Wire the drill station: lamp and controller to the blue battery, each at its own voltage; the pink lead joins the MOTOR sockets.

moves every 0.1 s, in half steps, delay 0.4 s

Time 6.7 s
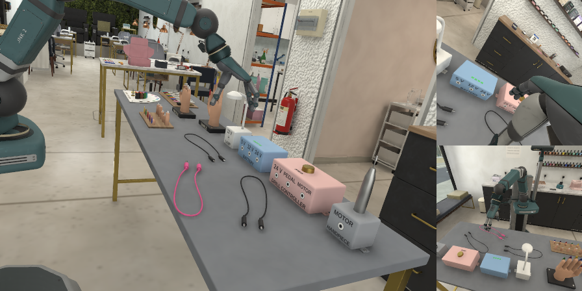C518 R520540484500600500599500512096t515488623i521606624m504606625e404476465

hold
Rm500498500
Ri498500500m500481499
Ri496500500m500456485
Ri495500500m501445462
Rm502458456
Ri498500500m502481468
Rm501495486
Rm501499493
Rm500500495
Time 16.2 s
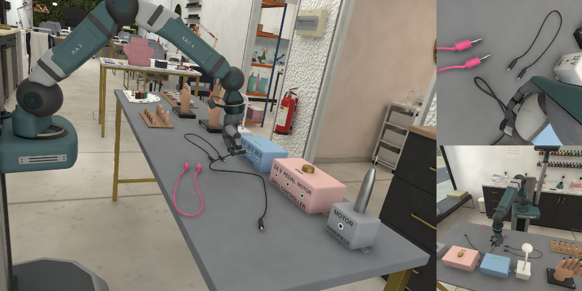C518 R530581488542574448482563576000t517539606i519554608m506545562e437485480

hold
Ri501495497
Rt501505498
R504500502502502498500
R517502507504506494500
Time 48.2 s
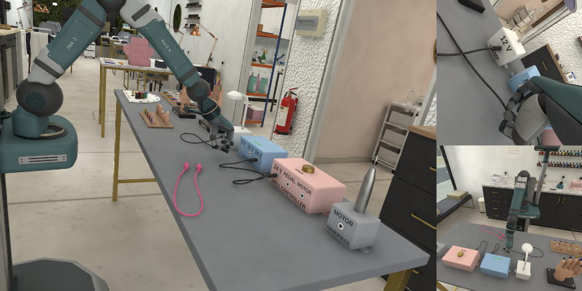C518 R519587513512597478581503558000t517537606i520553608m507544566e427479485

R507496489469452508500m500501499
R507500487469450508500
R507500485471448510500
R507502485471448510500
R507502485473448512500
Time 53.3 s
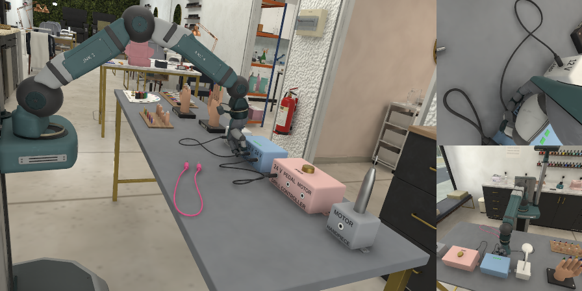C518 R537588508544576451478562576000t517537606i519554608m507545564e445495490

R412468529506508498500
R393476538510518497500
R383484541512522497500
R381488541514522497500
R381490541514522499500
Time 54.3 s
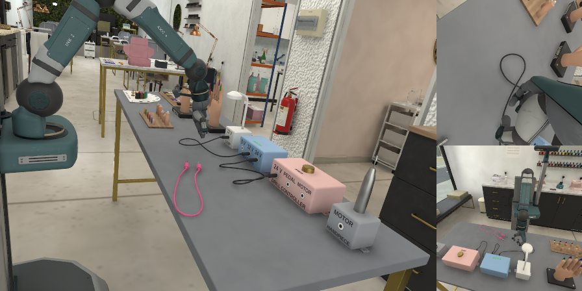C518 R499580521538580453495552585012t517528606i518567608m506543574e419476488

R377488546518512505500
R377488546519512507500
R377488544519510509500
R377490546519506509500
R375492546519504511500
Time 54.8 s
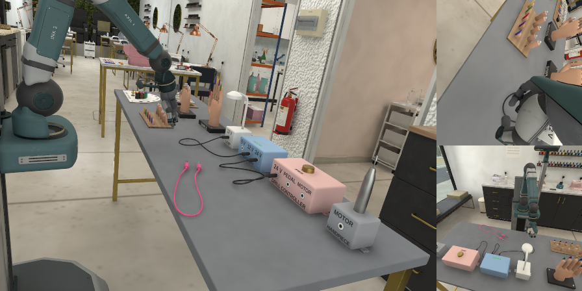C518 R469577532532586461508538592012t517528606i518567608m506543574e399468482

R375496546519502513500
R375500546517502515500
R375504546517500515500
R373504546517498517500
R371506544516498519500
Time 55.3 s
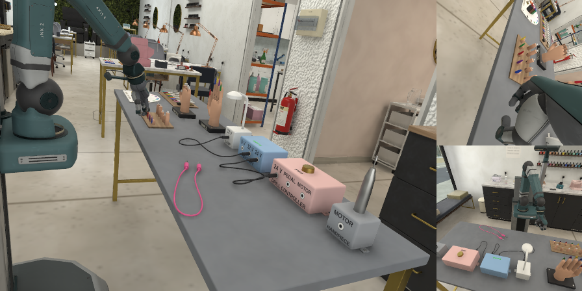C518 R438575543524593474512524596012t517528606i518567608m506543574e385467471

R371504544516498521500
R371506544514498521500
R373506544514498523500
R373506544512500525500
R373506544510500525500
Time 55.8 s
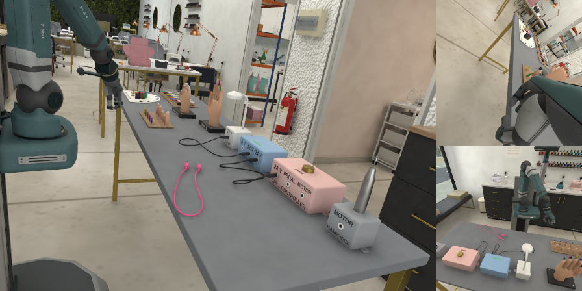C518 R408576554511599488510511599012t517528606i518567608m506543574e382467465

R373506544508500527500
R373506544508502527500
R373506542506504530500
R373506542504504530500
R394506534504504526500
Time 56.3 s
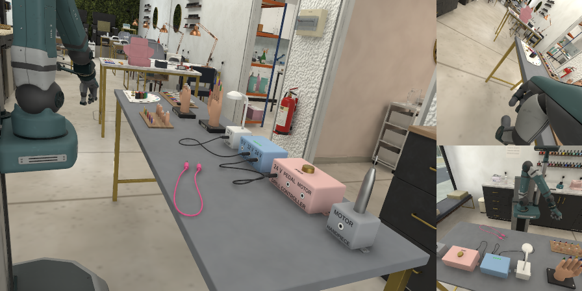C518 R378578565492600498508503600012t517528606i518567608m506543574e385467470

R437504519
R476500506
hold
hold
hold
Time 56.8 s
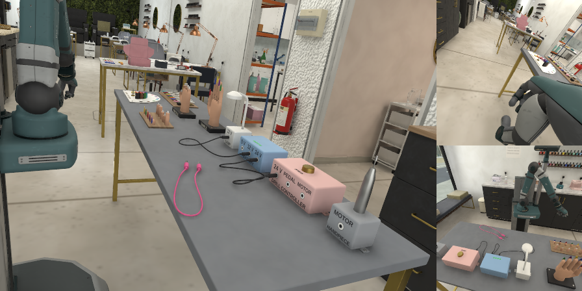C518 R349580575471596503511501599012t517528606i518567608m506543574e382467483

hold
B499500495
B497500486
B494500474
B491500462
R502500500 B488501450
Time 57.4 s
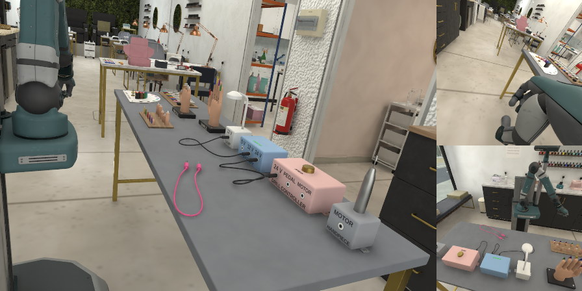C518 R348579575470595503511500599012t517528606i518567608m506543574e381468485

B486501439
B484501431
B482501424
B481502418
R502500500500502500500 B480502412
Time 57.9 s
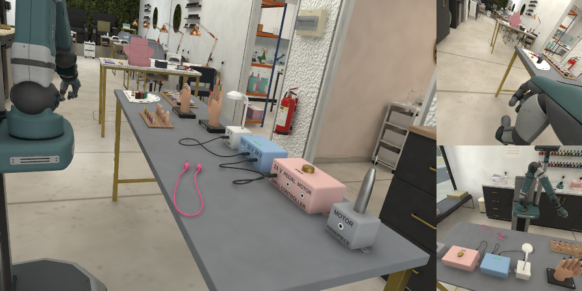C518 R355580575470595506520500598012t517528606i518567608m506543574e380468482

B479502410
B479502410
R500498500500500500500 B479502410
B479502412
R500500500 B480502417
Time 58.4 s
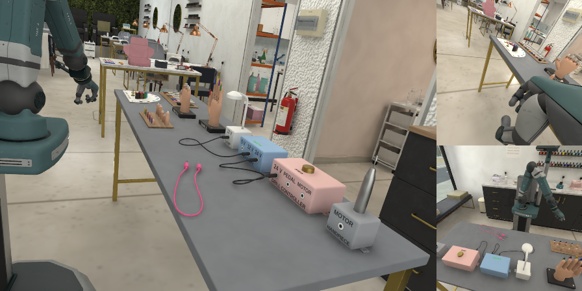C518 R376580572472595513544500590012t517528606i518567608m506543574e376468476

B482502423
B484502430
R500500500 B485502439
B487501450
B490501461
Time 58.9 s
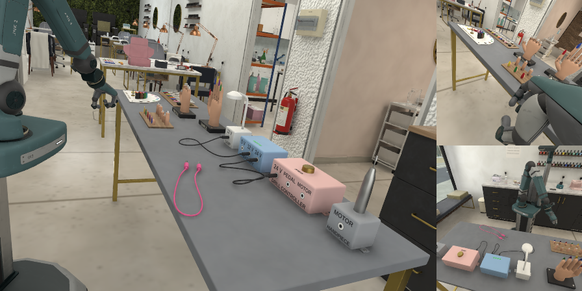C518 R398579562478595521569500573012t517528606i518567608m506543574e370468470

R500500500 B493501472
B496501484
R498500502 B500501493
B508501490
B518500476
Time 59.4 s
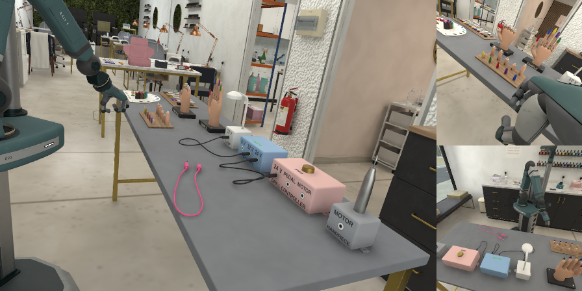C518 R411579552482595525582500557012t517528606i518567608m506543574e365468467

R504500498 B530500459
B539499446
B547498435
R502500498 B552497425
B555497422
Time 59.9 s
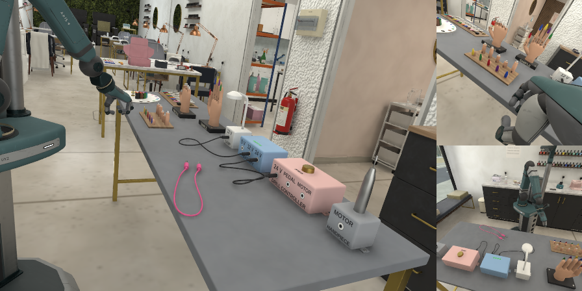C518 R418580548484595526585500552012t517528606i518567608m506543574e368468465

B555497423
R498498500 B553497425
B548497431
B541498441
B532498454
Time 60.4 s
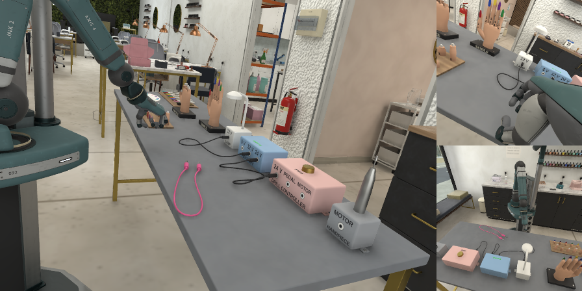C518 R458580517490595529595500531012t517528606i518567608m506543574e390468449

B522499469
R498500500 B511500485
R496500504
hold
R500500500
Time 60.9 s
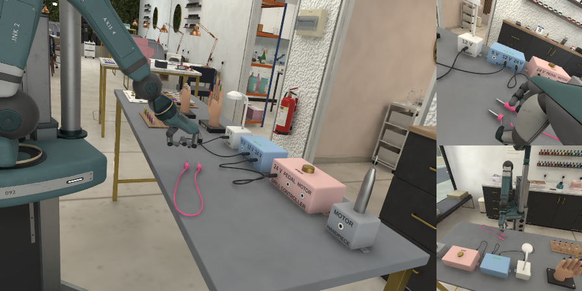C518 R489579480497595531600500509012t517528606i518567608m506543574e407468429

hold
hold
R500528504t500502500i500498500
R500556506500498500500t500502499i500497499
R503566508t500501500i500499500
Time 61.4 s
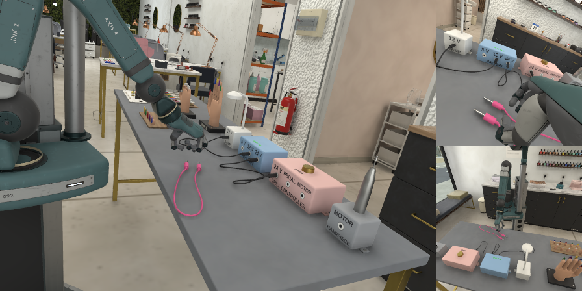C518 R491580476497595531600500507012t517528606i518567608m506543574e409468427

R500556506t500503499i500496499m500500499
R494542502500498498500t500499500i500500501m501500500
R492532503t500500501
R490522501t500499501i500501500m500500501
R490514499500500500500
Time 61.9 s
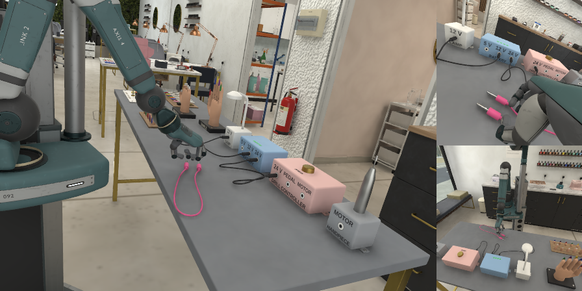C518 R492588477497595531600501508010t517529606i518565607m506543574e416470431

R492508499
hold
R500502500500500500500
R500500500
hold
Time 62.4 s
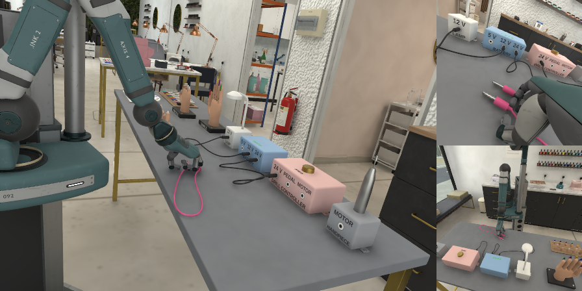C518 R490596478497595531600500509010t517530607i518565608m506543574e422472434

hold
Rt500504500i500495500
hold
Rt500504500
Ri500495500
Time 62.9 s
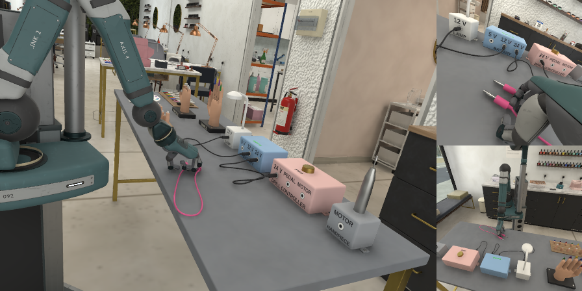C518 R489596478497595531600500509009t517530606i518565608m506543574e422472434

Rt500502500i500495500
Rt500501500i501495500
Rt500496500i501495500
Rt500496500i501495500
Ri500495499
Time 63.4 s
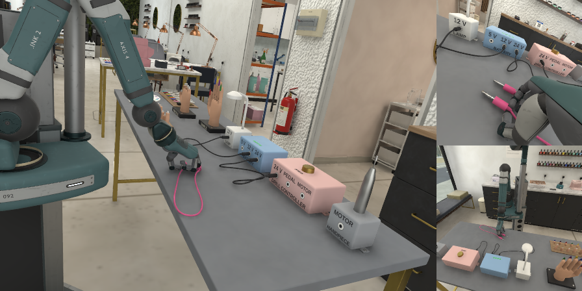C518 R489596478497595531600500509003t517534606i518560608m506543574e422472434

Ri500495499
Ri500495499
Rt500503500i500498499
Rt501508497i501495496m500500497
Rt501512496i502491494
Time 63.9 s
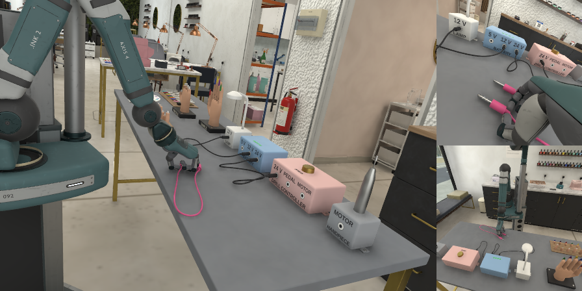C518 R489596478497595531600500509001t517532606i519552608m506543574e422472434

R500494500t501510495i502490493m500500497
R500480500t501510495m500500497
R502460498m500500497
R509438491500504502500i502489493m500500497
R522426478502512504500m500500497
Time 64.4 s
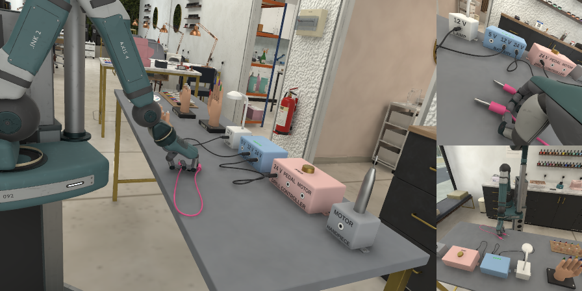C518 R489596478497595531600500509000t517534606i519550608m506543572e422472434

R543424457505524508500
R563428439507534511500m500500497
R575432428507540511500
R578438424509540511500m500500497
R580442420509540511500
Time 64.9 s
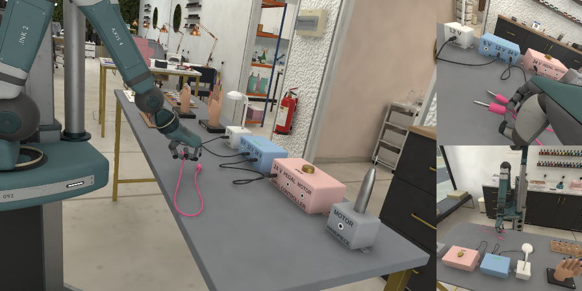C518 R491585476497595531600501505000t517535606i519550608m506543568e413469429

R582452415509540511500
R585470411509542511500m500501499
R587494407511544511500
R587516405511542511500
R585528405511542511500
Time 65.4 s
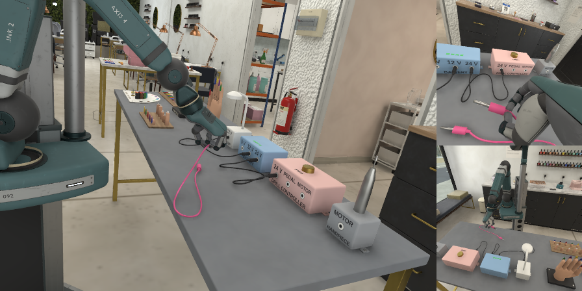C518 R509568459499592539596512473000t517535606i519550608m506543564e410468424

R585534405511540509500
R585536405511540509500
R583536407511538509500
R583536407511536507500
R583536407511536507500
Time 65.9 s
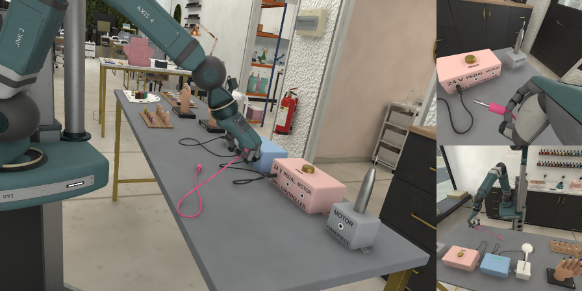C518 R530566438506588547578525443000t517535606i519550608m506544563e425472422

R581538409511536507500
R580544416511532507500
R571554432508526505500
R551562464
R527556490
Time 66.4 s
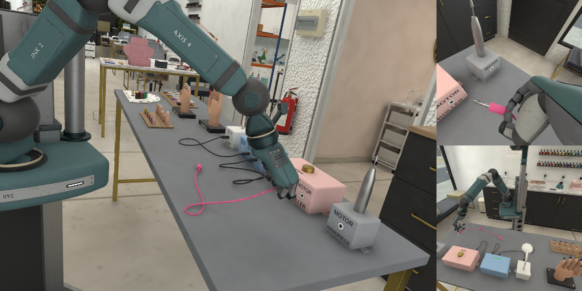C518 R551575415515584552553538424000t517535606i519550608m506544563e446483416

R510532499
hold
hold
R500500500
R502502500502504504500
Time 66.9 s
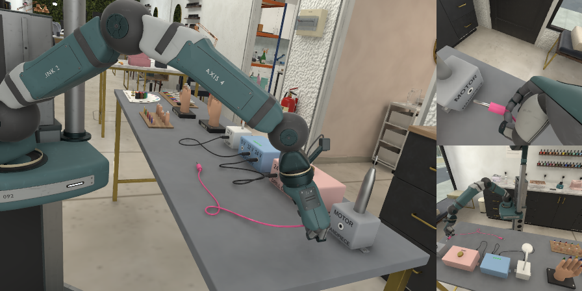C518 R567588402520582554537544418000t517535606i519550608m506544563e462498410

R508502503507514511500
R512504505512522519500
R515508507512526523500
R515506507510524519500
R513502507505514512500
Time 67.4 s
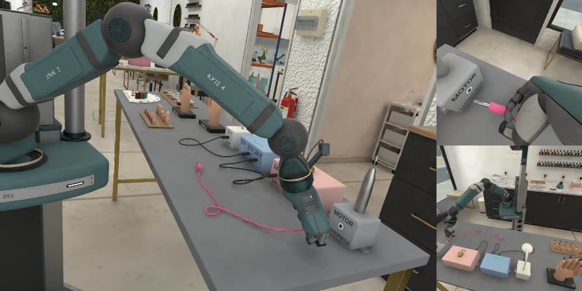C518 R567589402521582554536545418000t517535606i519550608m506544563e462499410

R510500505502504504500
R508500503
R510500503
R510500505
R512498505
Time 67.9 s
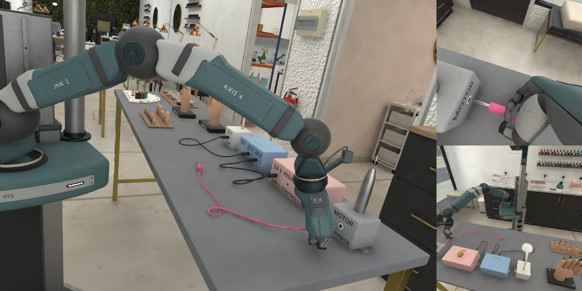C518 R571590404519580557513556418000t517535606i519550608m506544563e469508410

R514496503
R516494503
R516496505
R517498509
R521498510
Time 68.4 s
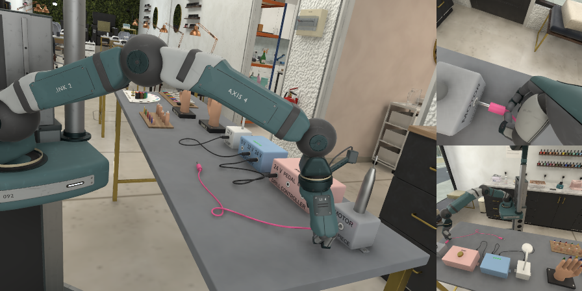C518 R573590405518580558513556418000t517535606i519550608m506544563e471511410

R519500511
R521496512
R527496516500500500500
R529496516500500500500
R521496510
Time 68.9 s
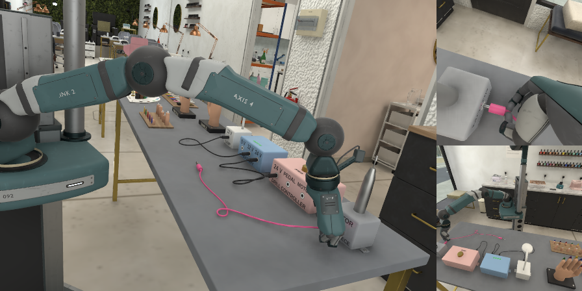C518 R577589406518580558513556418000t516535606i519550608m506544563e473517411

R521496510
R519496509
R512498505
R504498502
R498500498
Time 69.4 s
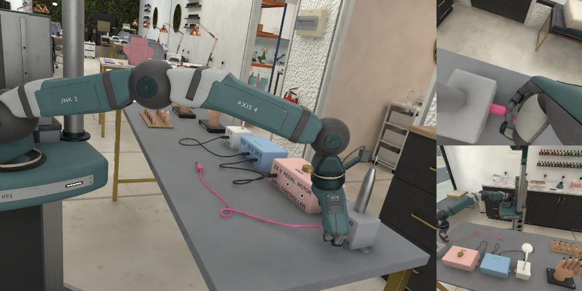C518 R579589407518579558512557419000t516535606i519551608m506544563e476523411

R496500496
R496500496
R496500496t502508496i502490494m500501500
R496500496t502510495i502490493
Ri502489493
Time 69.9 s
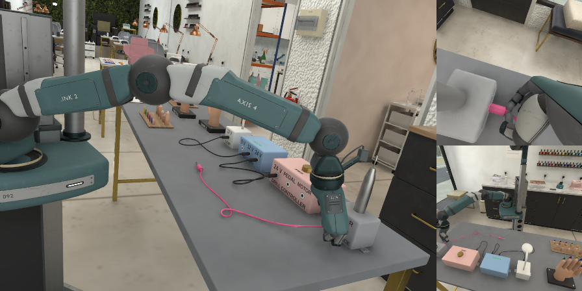C518 R579589407519579558513557419000t516535606i519550608m506544563e475519411

R498500496
hold
hold
R498500498i502491493
R500500500t501505497i500499496m500499504
Rt501497499i499511499m500499505
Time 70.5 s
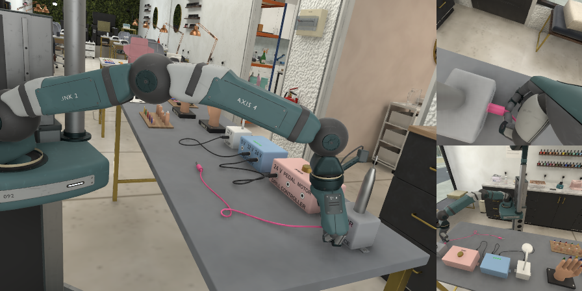C518 R579589407518579558513556418000t517535606i520550608m506545563e475519411

R496496496t501493502i498516500m500499506
R483482483t501492502i498516501
R466466481500500498500t500495500i499508500
R446466506496488494500t500499499i500502500m500500505
R429476540493472490500
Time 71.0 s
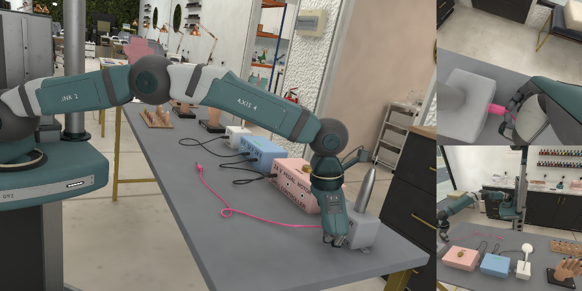C518 R579589407518579558513556418002t517533606i519555607m506544567e475520411

R417486569489458487500
R414490583487450485500
R413496591485446487500
R413498593485446487500
R411496595485446485500
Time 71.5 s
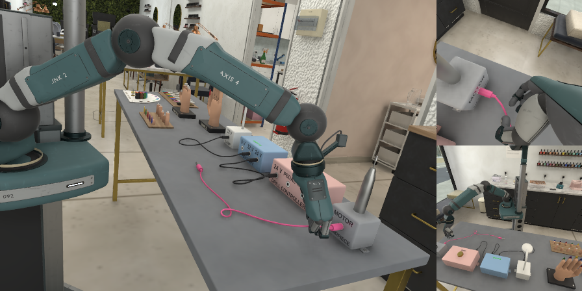C518 R567583410515581557526552419013t517528607i518566608m506544573e466503412

R409494597485444485500
R411494597483444485500
R411496597483444483500
R411496599482442481500
R412496601482442481500
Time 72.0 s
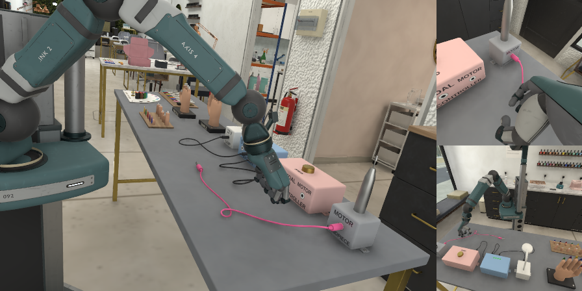C518 R544582433501587550568536436012t517528607i518566608m506544574e447483421

R413496599484442481500
R413496597485444483500
R421498588487450483500
R434506575489456485500
R452528556491468489500
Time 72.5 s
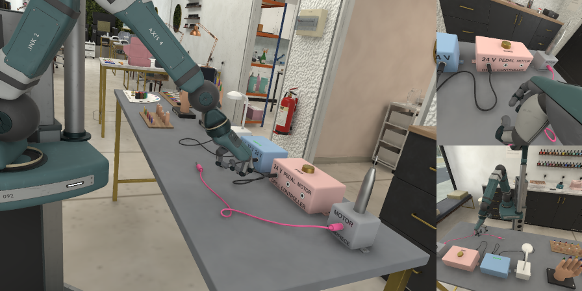C518 R522581456495594534596515474012t517528607i518566608m506544574e430474427

R469546539496480494500
R484540521498490498500
hold
hold
hold
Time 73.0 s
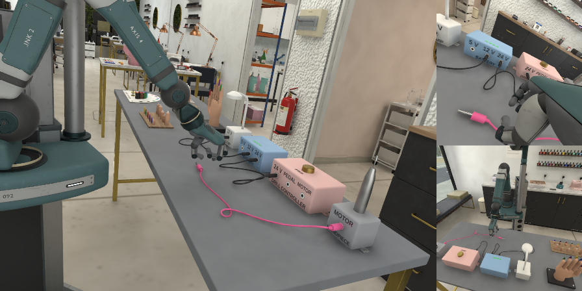C518 R506584473497598521599500511012t517528607i518566608m506544574e421471431

R500500502
hold
R498508506t500502499i500499499
R495524512500498500500t500505498i500496498m500500498
R493534517500496500500t500502499i500498499m500499500
R495534512t500504499i500496499m500500498
R499526508t501506498i501494498m500500497
